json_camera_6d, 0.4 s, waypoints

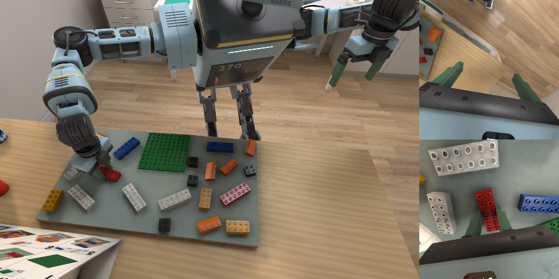R -343 105 749, 0 63 78, 34 -73 59, 30. L 414 -178 665, 0 63 77, 97 -19 15, 110. Base. Camera 683, 0 -63 -77
{"right": {"position": [-0.343, 0.105, 0.749], "rotation": [-0.939, -0.268, 0.215, 0.344, -0.727, 0.594], "gripper": 0.030}, "left": {"position": [0.414, -0.178, 0.665], "rotation": [-0.244, -0.750, 0.614, 0.970, -0.191, 0.153], "gripper": 0.110}, "base": [0.000, 0.000, 0.000]}

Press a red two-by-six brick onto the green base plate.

{"right": {"position": [-0.323, 0.086, 0.733], "rotation": [-0.938, -0.272, 0.214, 0.346, -0.720, 0.601], "gripper": 0.021}, "left": {"position": [0.414, -0.178, 0.666], "rotation": [-0.244, -0.750, 0.614, 0.970, -0.190, 0.153], "gripper": 0.110}, "base": [0.000, 0.000, 0.000]}
